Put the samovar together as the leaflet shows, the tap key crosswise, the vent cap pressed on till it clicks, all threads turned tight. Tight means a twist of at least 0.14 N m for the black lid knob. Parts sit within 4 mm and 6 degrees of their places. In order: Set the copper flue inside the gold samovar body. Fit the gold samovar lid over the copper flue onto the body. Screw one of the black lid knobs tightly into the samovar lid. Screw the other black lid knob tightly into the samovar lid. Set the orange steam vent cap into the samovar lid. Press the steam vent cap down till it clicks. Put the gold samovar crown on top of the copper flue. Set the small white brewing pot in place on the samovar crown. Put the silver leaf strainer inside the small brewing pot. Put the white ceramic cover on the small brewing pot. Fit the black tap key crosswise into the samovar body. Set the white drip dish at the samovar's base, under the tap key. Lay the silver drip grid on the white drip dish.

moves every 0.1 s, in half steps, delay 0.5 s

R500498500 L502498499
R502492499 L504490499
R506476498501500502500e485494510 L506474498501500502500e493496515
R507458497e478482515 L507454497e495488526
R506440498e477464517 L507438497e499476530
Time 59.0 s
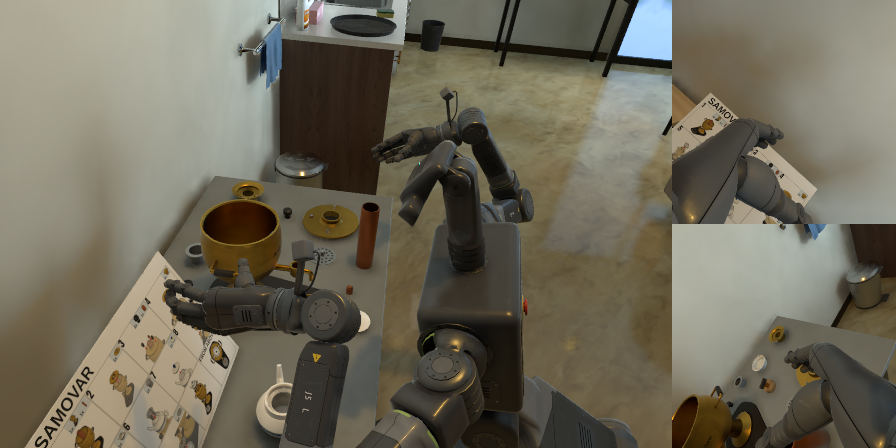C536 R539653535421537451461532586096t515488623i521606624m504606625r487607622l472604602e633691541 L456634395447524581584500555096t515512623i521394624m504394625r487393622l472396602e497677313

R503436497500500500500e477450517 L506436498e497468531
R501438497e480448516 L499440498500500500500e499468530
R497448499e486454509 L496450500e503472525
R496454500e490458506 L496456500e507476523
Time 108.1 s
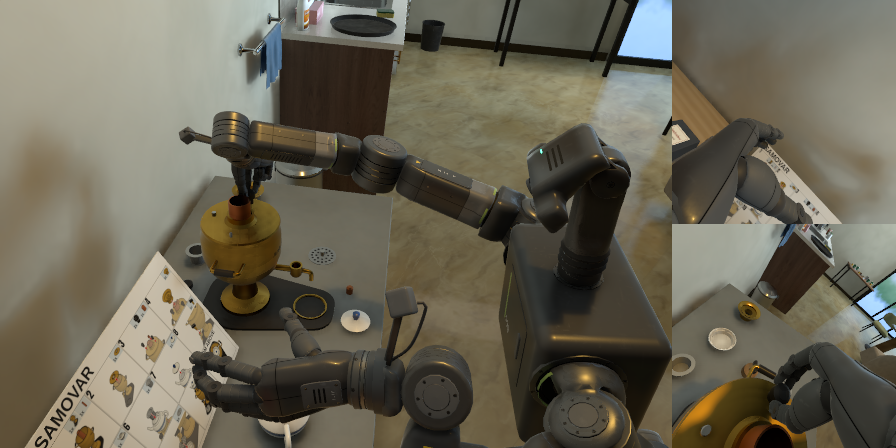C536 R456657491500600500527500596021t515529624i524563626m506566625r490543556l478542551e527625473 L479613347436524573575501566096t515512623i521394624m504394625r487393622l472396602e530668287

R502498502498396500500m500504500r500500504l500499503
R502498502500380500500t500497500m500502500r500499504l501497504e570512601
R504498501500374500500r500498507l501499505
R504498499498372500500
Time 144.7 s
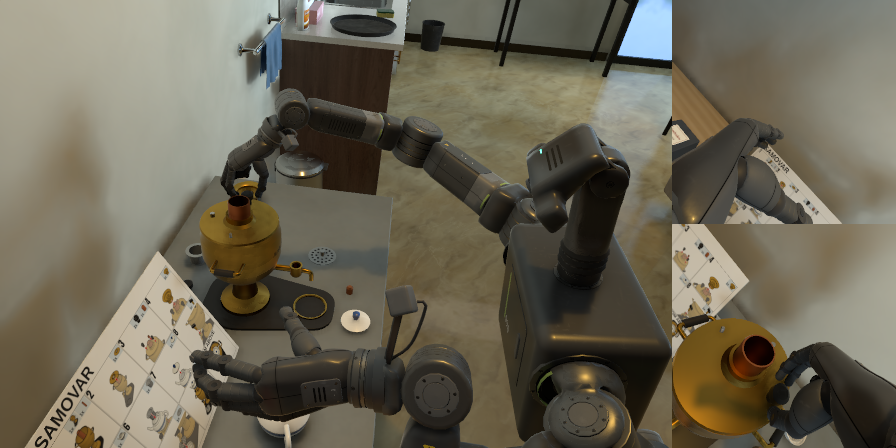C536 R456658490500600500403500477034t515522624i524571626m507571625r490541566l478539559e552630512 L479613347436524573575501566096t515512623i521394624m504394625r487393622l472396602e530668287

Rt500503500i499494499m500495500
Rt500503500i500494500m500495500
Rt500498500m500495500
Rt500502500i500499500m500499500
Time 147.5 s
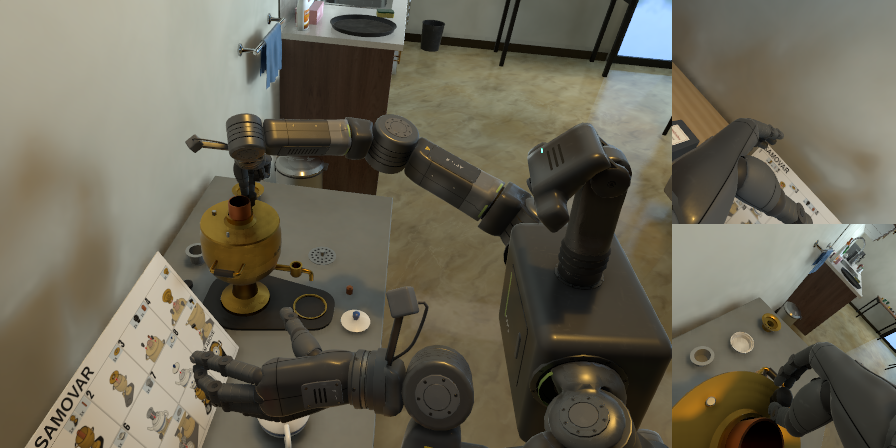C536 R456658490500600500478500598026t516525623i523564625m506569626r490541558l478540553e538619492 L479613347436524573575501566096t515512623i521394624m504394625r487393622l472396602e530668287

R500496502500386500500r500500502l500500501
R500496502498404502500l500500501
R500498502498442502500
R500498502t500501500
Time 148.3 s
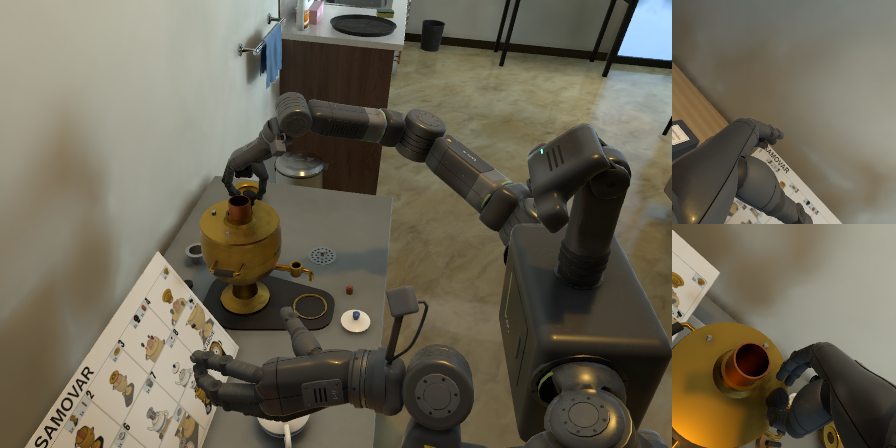C536 R456658490501600500400501491036t515521625i523571625m506572626r490540565l479539559e553628512 L479613347436524573575501566096t515512623i521394624m504394625r487393622l472396602e530668287

R504498501t500502499
R509498502m500498499
Rt500501500i501497501m500494500
Rt500499500
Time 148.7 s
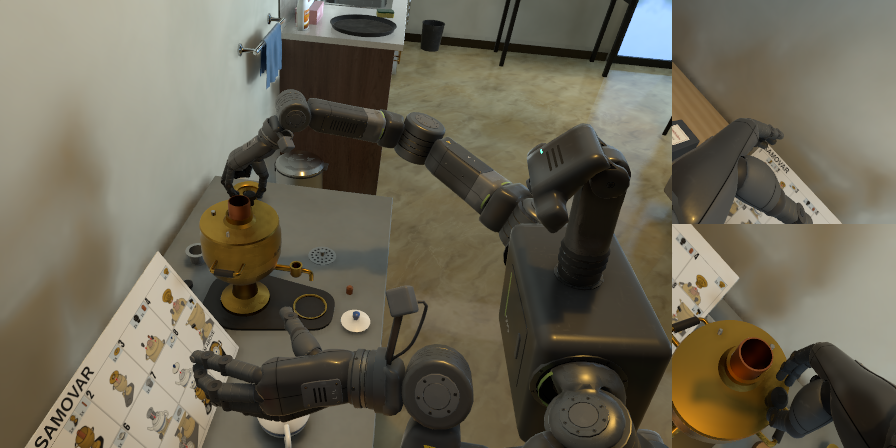C536 R456658491500600500401500487035t515521625i523571625m506572626r490540566l479539559e553628512 L479613347436524573575501566096t515512623i521394624m504394625r487393622l472396602e530668287

Ri500496500m500495500
Ri500493500m500494500
Rm500494500
Ri500494500m500495500
Ri500493499m500500499
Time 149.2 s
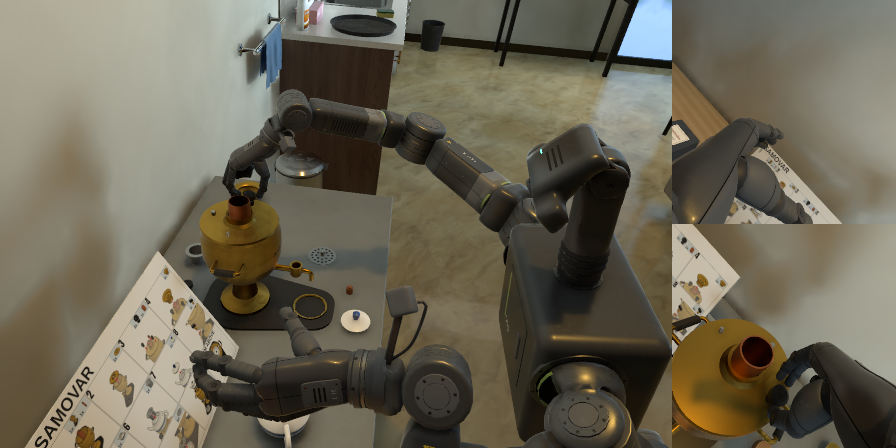C536 R457658491500600500401500487032t515523624i524570626m506568625r490540566l479539559e554628512 L479613347436524573575501566096t515512623i521394624m504394625r487393622l472396602e530668287

Ri500493499
Rt500503500i499498499m500498499
Rt501515497i498494498m500492498r500501498l500500498
Rt502524494i498490496m500488496r500500497l501500497
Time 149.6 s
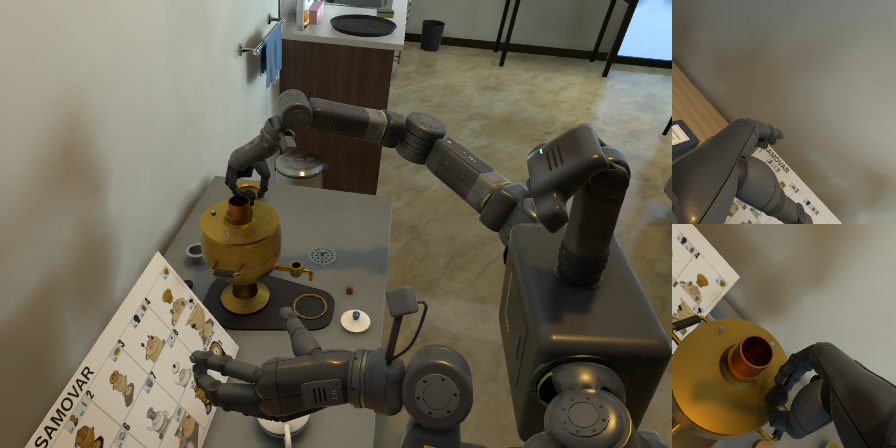C536 R456658491501600500401500487026t515521624i524563626m506562626r490540566l479539559e554628512 L479613347436524573575501566096t515512623i521394624m504394625r487393622l472396602e530668287

Rt502521494
Rt502523494i498489496m499490496r500500497l501501497
Rr500500497
R502496500500504500500l500500498
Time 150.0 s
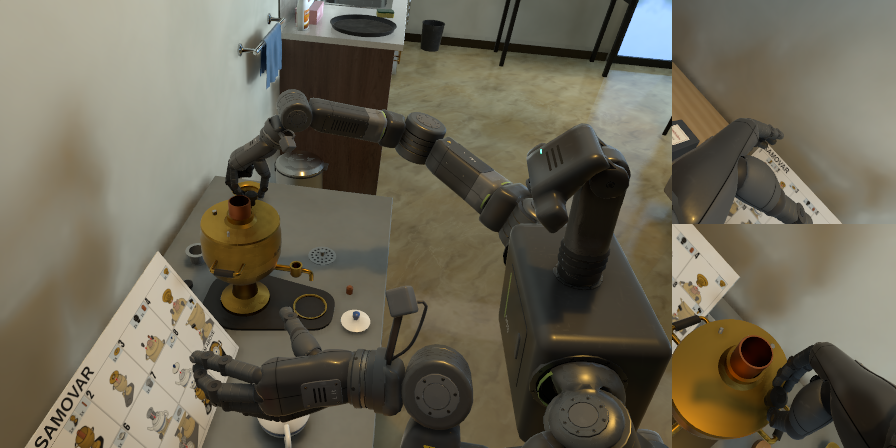C536 R456658491501600500401501487024t515521624i524560625m506561625r490540566l479539559e554628512 L479613347436524573575501566096t515512623i521394624m504394625r487393622l472396602e530668287

R502496500500510500500m500490495r500500497l500500498
R502496500500514500500
R502496500500516502500r500501497l500501498
R502496500500516500500t503524493i498488496l500501498
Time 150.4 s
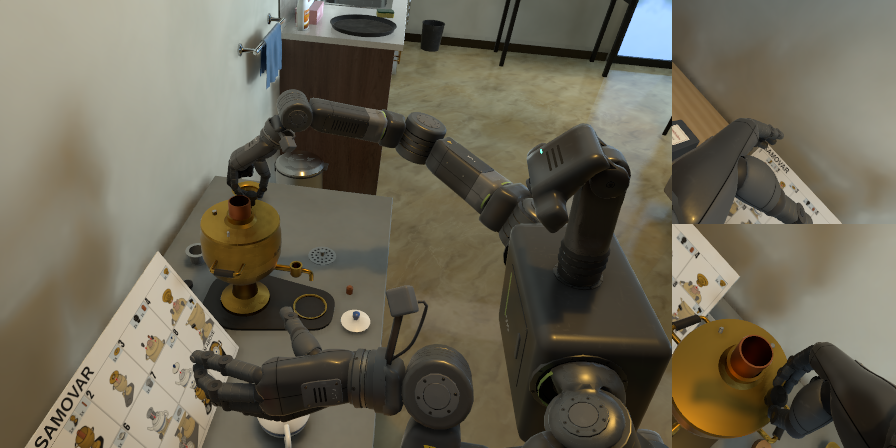C536 R457658491501600500401500487020t515524624i524559625m506558625r490540562l479540556e554628512 L479613347436524573575501566096t515512623i521394624m504394625r487393622l472396602e530668287

R500496500500516500500t504527491i498486495m499488494
R500496500500516500500t505530489i497485494m499486493r499501499l500501499
R500496500500516502500t506532488i497485493m499485492l500501499
R502496498500516500500r499501499
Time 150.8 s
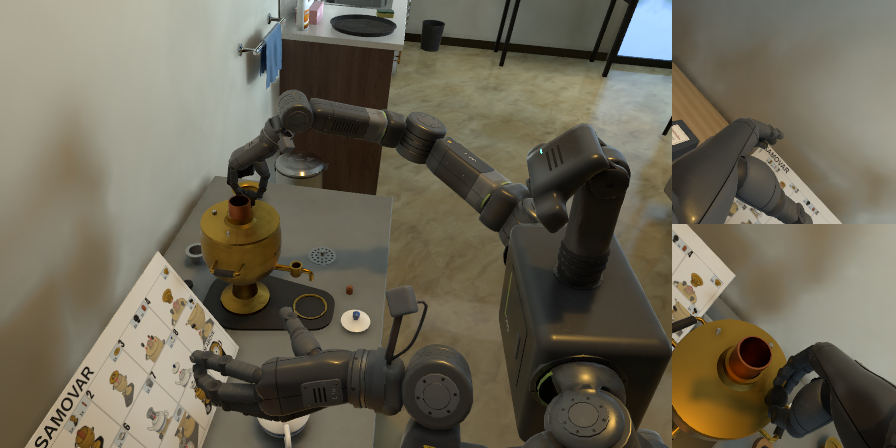C536 R457658491501600500400501493020t514524624i524559625m506558625r491540559l479540553e554628513 L479613347436524573575501566096t515512623i521394624m504394625r487393622l472396602e530668287

R502496500500516500500r500501499
R500496500500518500500e497490495
R500498500500518500500
R500496498500516500500
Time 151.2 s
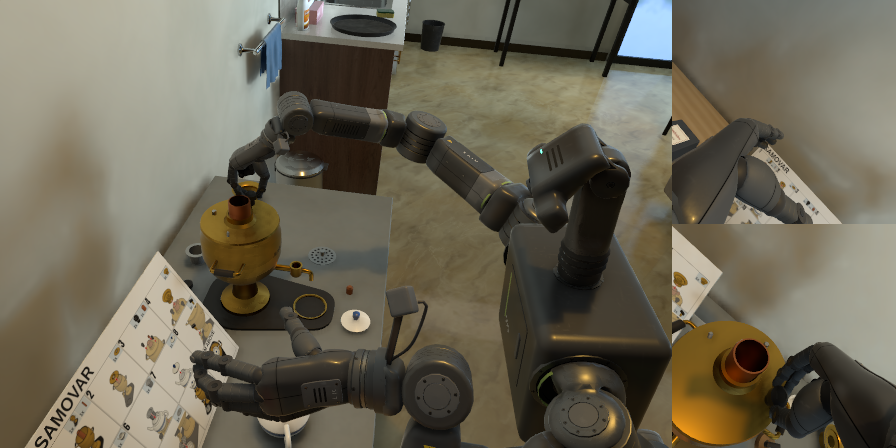C536 R456658491500600500400500503019t513525624i524559625m505558625r490541557l478541552e554627512 L479613347436524573575501566096t515512623i521394624m504394625r487393622l472396602e530668287

R500496498500516500500
R500496498500516500500t509531489i496485494r500501500
R500496498500516500500
R500496498500516500500
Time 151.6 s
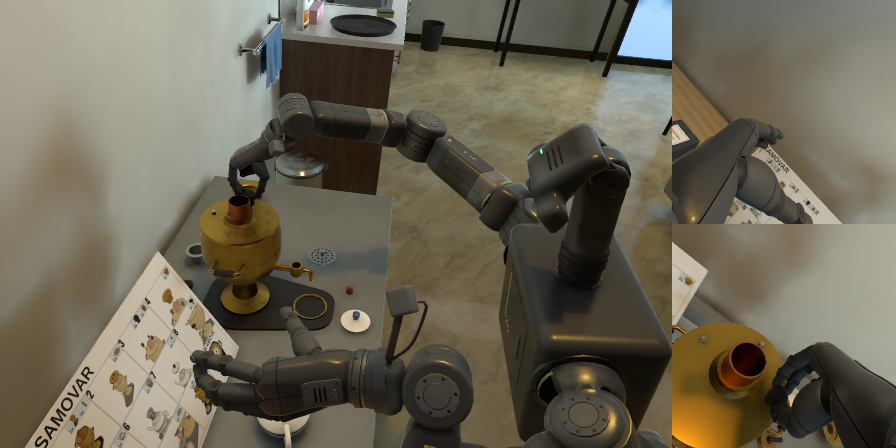C536 R456658491500600500401500514019t512525624i525559625m505558624r490542556l478542551e554626512 L479613347436524573575501566096t515512623i521394624m504394625r487393622l472396602e530668287

R500496498500516500500
R500496498500518502500t511531488
R500496498500518502500
R500498498500518500500
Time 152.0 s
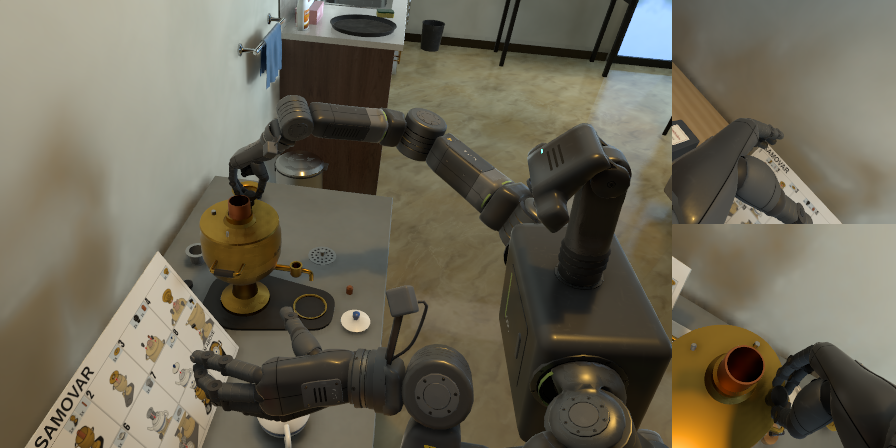C536 R456658491500600499403501524018t511525624i525558625m505558624r490543556l478542551e553625511 L479613348436524573575501566096t515512623i521394624m504394625r487393622l472396602e530668287

R498498498500516500500
R498498498500516500500
R498496498500516500500t513532488i496485493
R498496498500512500500
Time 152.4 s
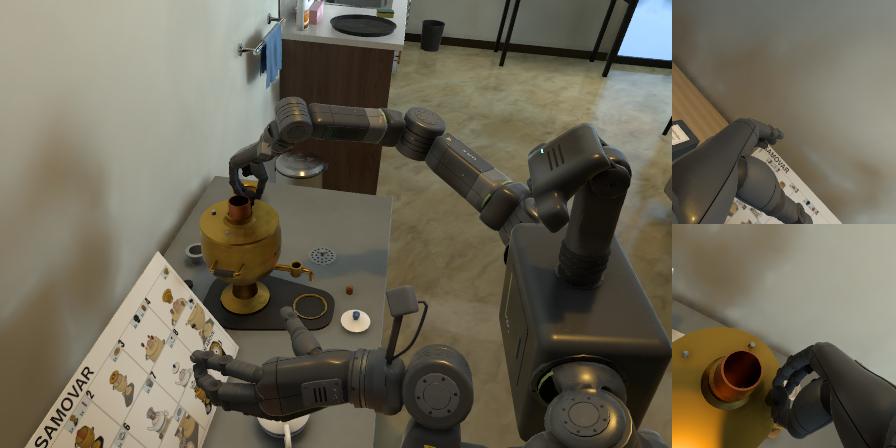C536 R456658491500600499406500534018t511525624i525558625m505558624r490543556l478542551e552624510 L479613348436524573575501566096t515512623i521394624m504394625r487393622l472396602e530668287

hold
hold
Rt512529491i497488495m501488494
Rt505512498i499495499m500495498
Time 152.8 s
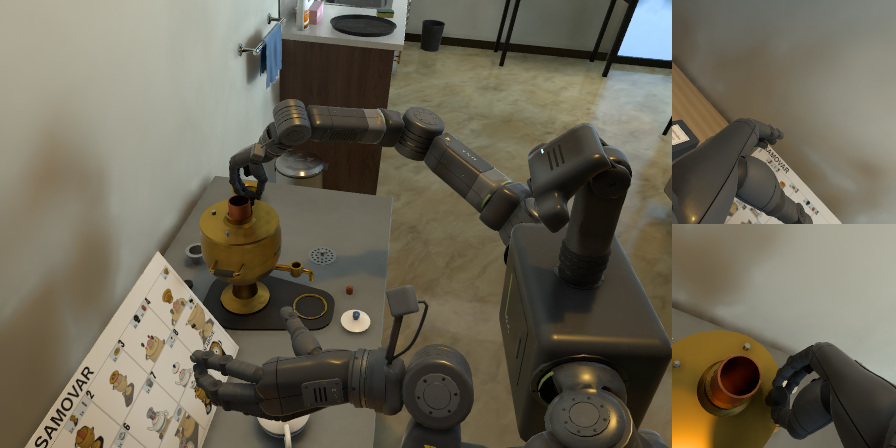C536 R456658491500600500410500544018t511525623i525558625m505558624r490543556l478542551e551624509 L479613348436524573575501566096t515512623i521394624m504394625r487393622l472396602e530668287

Rt499500500i500501500m499500500
Rt500499500m499501500
Ri500502500m500502500
Rt501499499i500503500m500503500
Rt501498499i500505500m500506500
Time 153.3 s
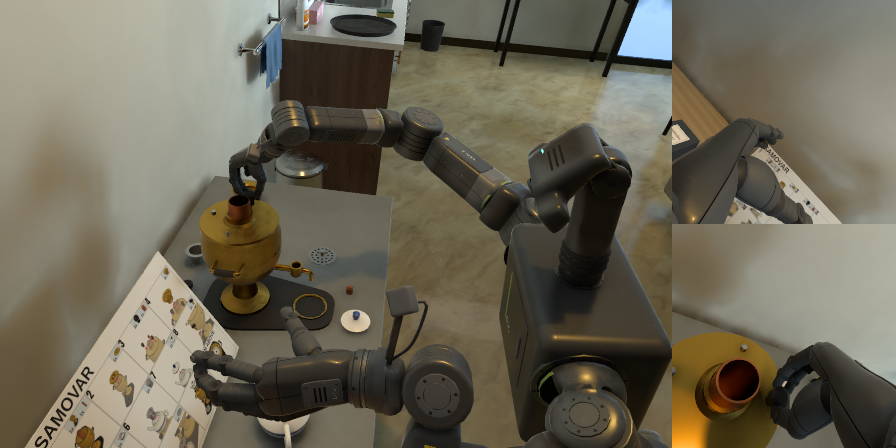C536 R456658491500600500412501547020t512523624i524558625m506558624r490543556l478542551e551624508 L479613348436524573575501566096t515512623i521394624m504394625r487393622l472396602e530668287

Rt503495500i500512501m500512501r500500503l500499501
Rt504496501i500511501m501511501r500499504l501498505
Rt503499501r500498507l500498504
Rt502503501i499504500m501503500
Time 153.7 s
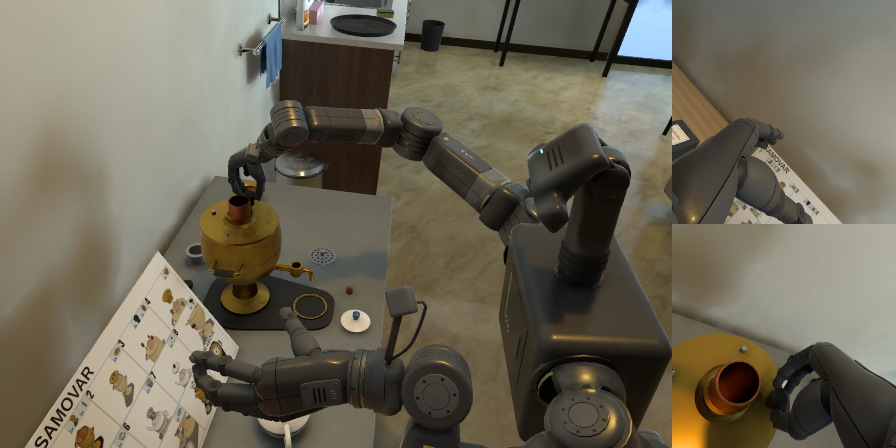C536 R456658491500600500412500547025t510520624i524560625m505560625r490543556l478542551e550624508 L479613347436524573575501566096t515512623i521394624m504394625r487393622l472396602e530668287

Rt501504500m501501500r500500503l501498503
Rr500500502l501499503
Rr500500502
Rr500499502
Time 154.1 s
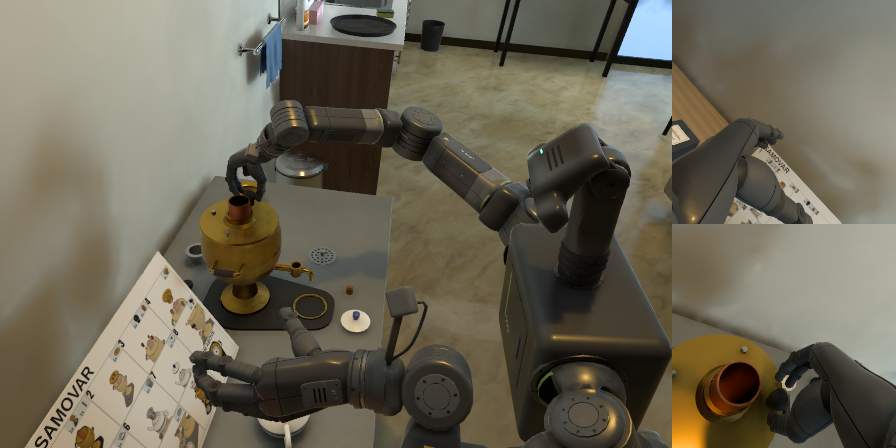C536 R455658491500600500412500547041t514516624i524571626m505572626r490542560l479540555e550624508 L479613347436524573575501566096t515512623i521394624m504394625r487393622l472396602e530668287

Rl500500501
Rr500499501l500500501
hold
R502488500l500501501
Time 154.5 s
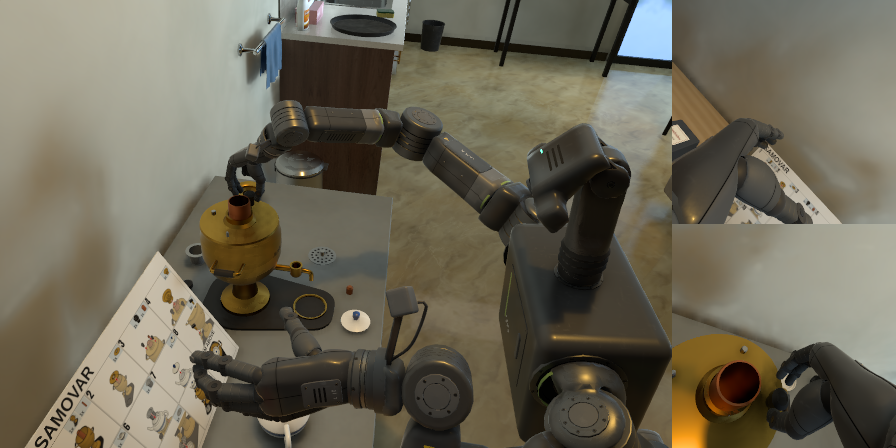C536 R456658491500600500412500547039t515520624i523573625m506573625r490541565l479538558e550624508 L479613347436524573575501566096t515512623i521394624m504394625r487393622l472396602e530668287

R502474500e499484494
R502462500
R504460499
R504462499
R502462500
R506472499
R511486495
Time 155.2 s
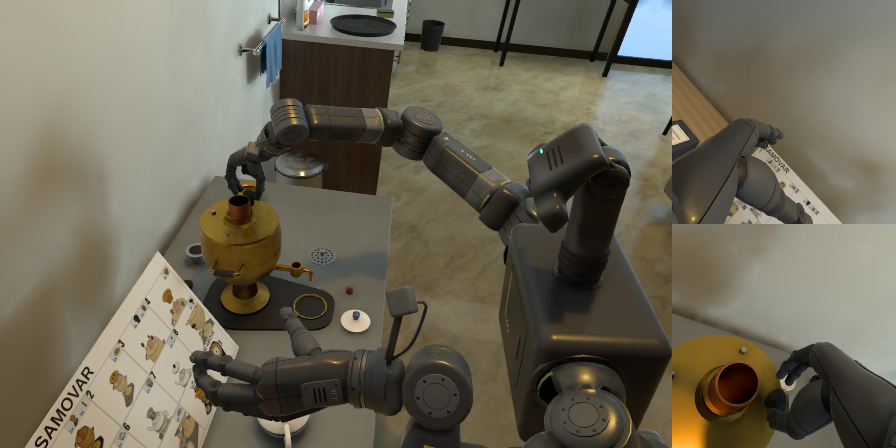C536 R456656491500600499412500547038t515520624i523573625m506573625r490540566l479539559e550621508 L479613347436524573575501566096t515512623i521394624m504394625r487393622l472396602e530668287

R514496497
R508498498
hold
hold
